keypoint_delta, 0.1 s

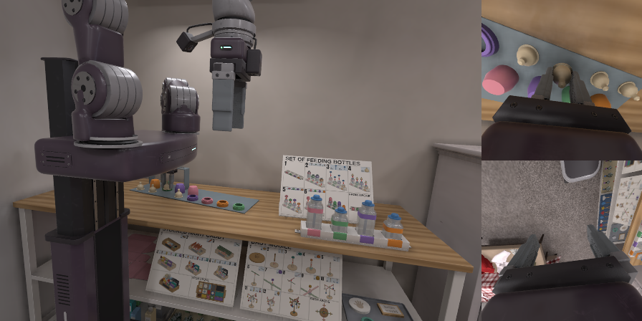R -17 14 444, 0 100 0, 18 0 98, 94. L -377 398 1366, 0 100 1, -97 0 23, 34. Base. Camera 455, 1 17 98, 100 -5 0

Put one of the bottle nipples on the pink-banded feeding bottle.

R500500499500500501500500501 L533463481505500498497500500 B500500500
